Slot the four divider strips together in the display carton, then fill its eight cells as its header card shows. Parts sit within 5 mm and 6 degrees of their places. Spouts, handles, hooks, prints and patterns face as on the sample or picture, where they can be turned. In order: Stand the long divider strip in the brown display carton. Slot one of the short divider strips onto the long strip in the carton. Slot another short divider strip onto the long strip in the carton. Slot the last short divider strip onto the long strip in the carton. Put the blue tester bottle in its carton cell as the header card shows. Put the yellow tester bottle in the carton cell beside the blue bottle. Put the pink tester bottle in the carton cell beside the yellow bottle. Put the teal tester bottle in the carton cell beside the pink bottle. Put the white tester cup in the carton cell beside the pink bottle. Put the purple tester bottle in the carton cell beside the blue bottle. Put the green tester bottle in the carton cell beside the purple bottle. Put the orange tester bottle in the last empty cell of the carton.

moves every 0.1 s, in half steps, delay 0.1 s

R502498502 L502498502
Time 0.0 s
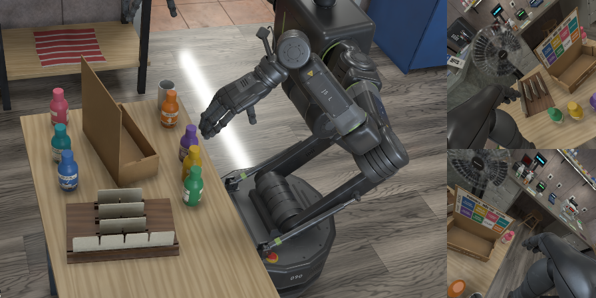C543 R480699576500600500406500465096t515488623i521606624m504606625r487607622l472604602e498682658 L529709491500600500594500535096t515512623i521394624m504394625r487393622l472396602e611706476

R502490504 L502490504
R504474504e510470505 L504474504e488498501
R506454504498500502500e518446507 L504452504498500502500e482486505
R506438504e522430507 L506440504e480476507
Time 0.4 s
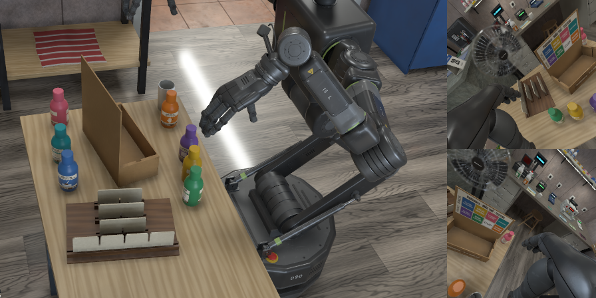C543 R480695576500600500406500465096t515488623i521606624m504606625r487607622l472604602e499677658 L529705491500600500594500535096t515512623i521394624m504394625r487393622l472396602e609705476

R504440504e520434505 L504438504e477470509
R500446504e518438501 L500446502e477470509
R496458502e514446501 L496456500e481474509
R496476502502500498500e510462501 L496474502500500498500e486486507
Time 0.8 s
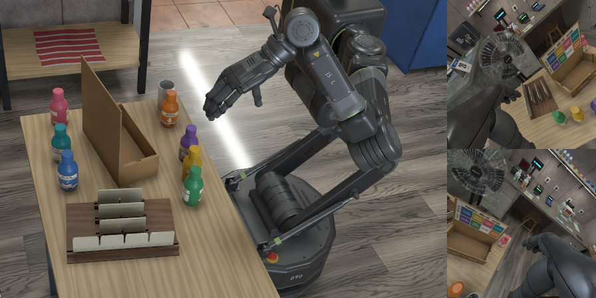C543 R480684576499600500406499465096t515488623i521606624m504606625r487607622l472604602e503665659 L530695491499600500594501535096t515512623i521394624m504394625r487393622l472396602e605700477

R498492500e504482500 L498490502e488500505
R500500502
hold
hold
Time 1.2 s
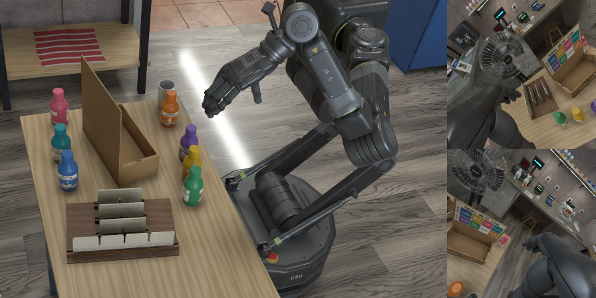C543 R480684576500600501406500465096t515488623i521606624m504606625r487607622l472604602e503662659 L529694491500600500594500535096t515512623i521394624m504394625r487393622l472396602e604700478

hold
R502496504
B500503493
B500508481
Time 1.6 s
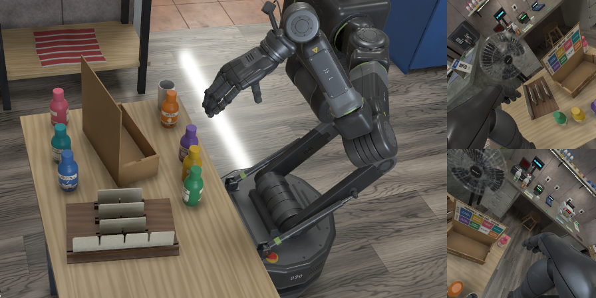C543 R480683576500600500406500466096t515488623i521606624m504606625r487607622l472604602e504662660 L529694491500600500594500534096t515512623i521394624m504394625r487393622l472396602e603700478

B500514464
B501519451
L502498500 B501524439
B502527431
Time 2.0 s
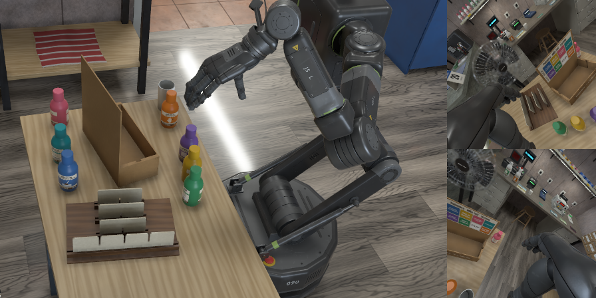C543 R478683586500600500402500478096t515488623i521606624m504606625r487607622l472604602e513662665 L515694495500600500598500522096t515512623i521394624m504394625r487393622l472396602e588700472

B502528426
B502529424
B501528427
B502526432
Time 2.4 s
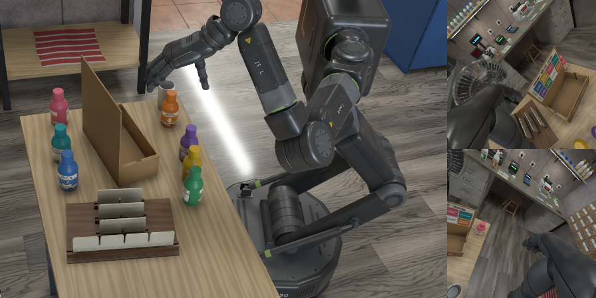C543 R478683602500600500400500500096t515488623i521606624m504606625r487607622l472604602e529662672 L495694505500600500600500500096t515512623i521394624m504394625r487393622l472396602e561700467

B502523440
B501519451
B500513466
B500508481
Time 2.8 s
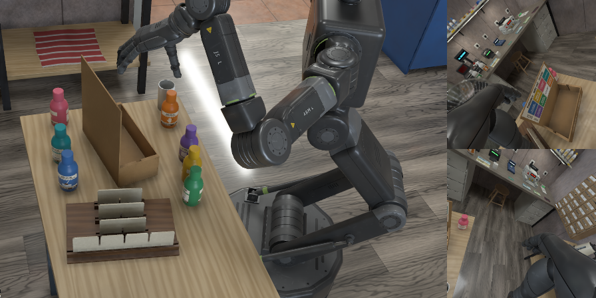C543 R479683612500600500401500514096t515488623i521606624m504606625r487607622l472604602e540662675 L482694514500600500599500486096t515512623i521394624m504394625r487393622l472396602e542699467

hold
hold
hold
hold
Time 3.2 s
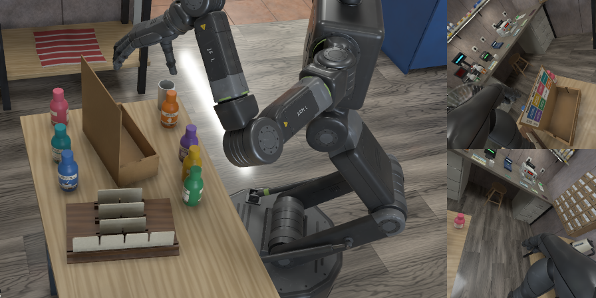C543 R480683613500600500401500515096t515488623i521606624m504606625r487607622l472604602e541662675 L482694515500600500599500485096t515512623i521394624m504394625r487393622l472396602e540699467

hold
hold
Lr500502500
Li501500500m501500500r500520501l501508504
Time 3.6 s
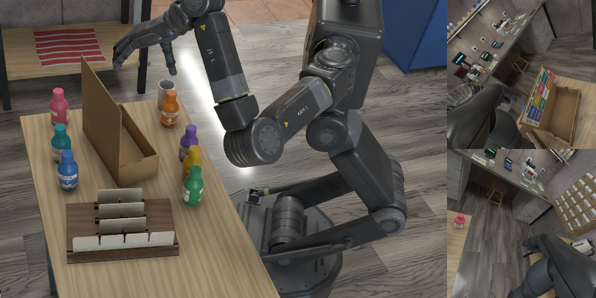C543 R480683613500600500401500515096t515488623i521606624m504606625r487607622l472604602e541662674 L482694514500600500599500485096t515512623i521394624m504394625r487394622l472396602e541700467

Li502500500r501551487l503537506
Li502500500m502500500r502562458l507561486
Lr502542447l506553460
Lr502516462l505527456
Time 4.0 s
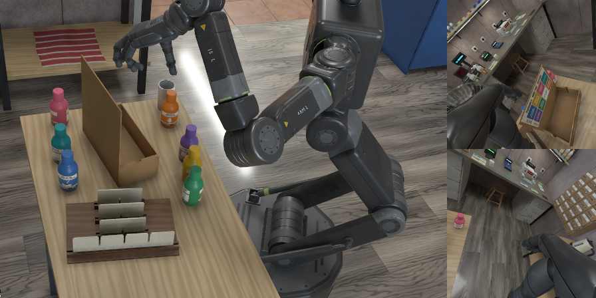C543 R480683613500600500401500515096t515488623i521606624m504606625r487607622l472604602e541662674 L482694515500600500599500485096t515512623i523394624m506394625r489459584l478457590e541700467

Lr501502486l501504474
Lr500500498l500500491
Lr500500498
L502498502500498500500l500500498
L498500500500494498500r500500498l500500498
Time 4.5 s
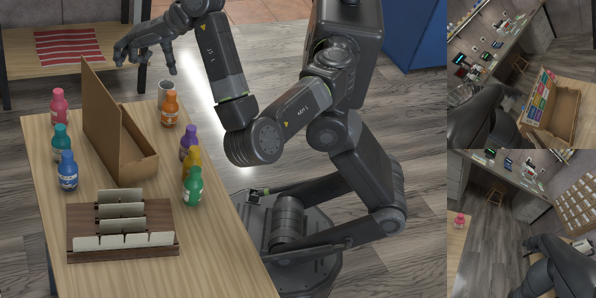C543 R480683613500600500401500515096t515488623i521606624m504606625r487607622l472604602e541662674 L482694515500600500599500485096t515512623i523394624m506394625r490461569l479462563e541700467

L492504497500488494500r500500498e498492502
L486508493503482490500l500500498e498484502
L483512491503476488500r500499499e496484502
L479516485503468486500e496484502
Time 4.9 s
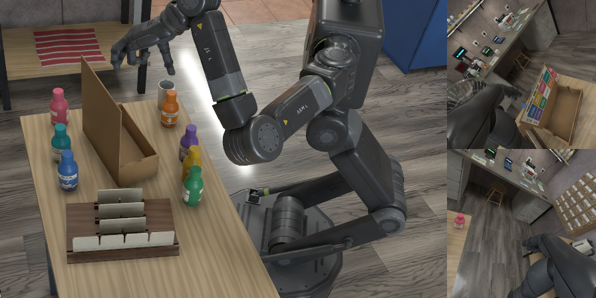C543 R480683613500600500401500515096t515488623i521606624m504606625r487607622l472604602e541662674 L480695514504600501600496493096t515512623i523394624m506394625r490461567l479461561e540697468

L475518478501460486500e496474504
L472518470501452486500e496472504
L470522462499446486500e500468502
L469524452497440488500e500468502
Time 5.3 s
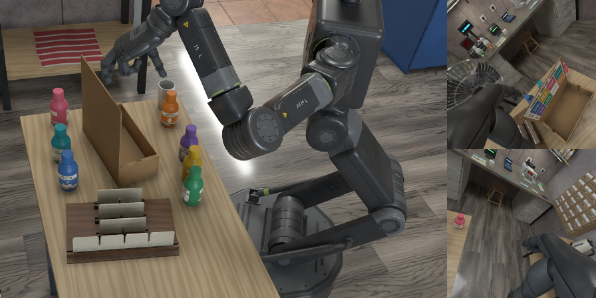C543 R480683613500600500401500515096t515488623i521606624m504606625r487607622l472604602e541663674 L475699509513599505597486520096t515512623i523394624m506394625r490460566l479461560e539693468

L470518442495436490500e502460502
L474520430493432492500e500466502
Re500500498 L479514419490428495500e502464504
L486512411488426499500e506462502
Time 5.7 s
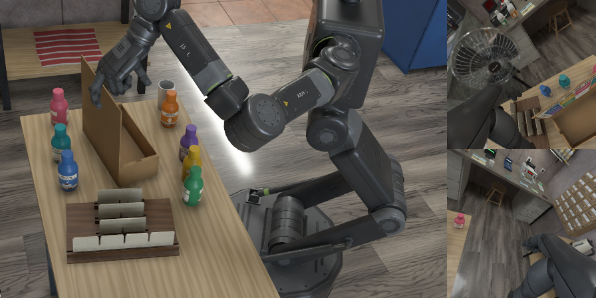C543 R480683613500600500401500515096t515488623i521606624m504606625r487607622l472604602e541662675 L469703499518598508582481554096t515512623i523394624m506394625r490460566l479461560e539687469

L492506401486424501500e510460501
L501498396484424505500e510462501
L507494396482428507500e508464503
L514490399479432509500e510470501
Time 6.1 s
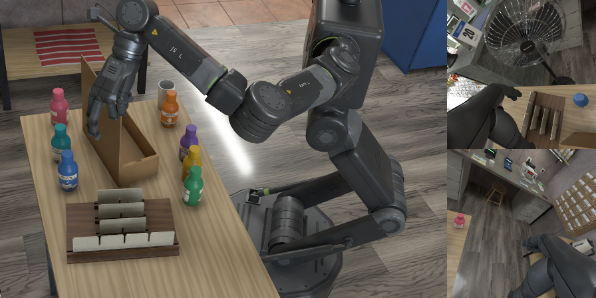C543 R480683613500600500401500515096t515488623i521606624m504606625r487607622l472604602e541662674 L467705481514599508546486588096t515512623i523394624m506394625r490460566l479461560e541680469

L518484401479438509500e510472501
L524482409481444509500e512478499
L525482419483452509500e512480499
L524482433483460509500e512482499
